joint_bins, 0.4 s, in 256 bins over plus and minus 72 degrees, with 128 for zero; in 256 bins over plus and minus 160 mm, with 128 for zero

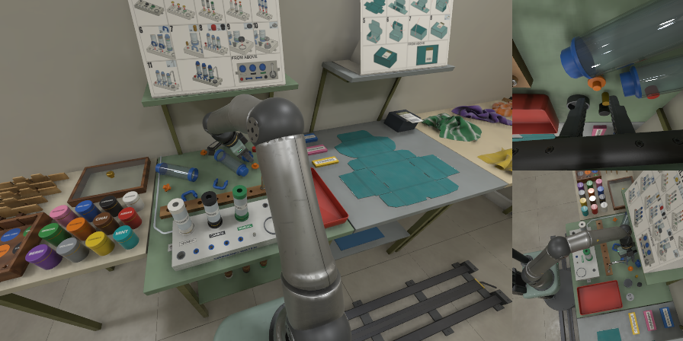R joints 0 37 15 86 -46 68 -67, 632 -19 80, 10 -54 -84, 98 18 0, 31. Torso joints 447. Base. Camera 12 127 603, 70 -20 -69, -28 -96 0

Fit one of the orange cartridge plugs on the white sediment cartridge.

129 129 127 129 127 126 129 73 128 128 128 128
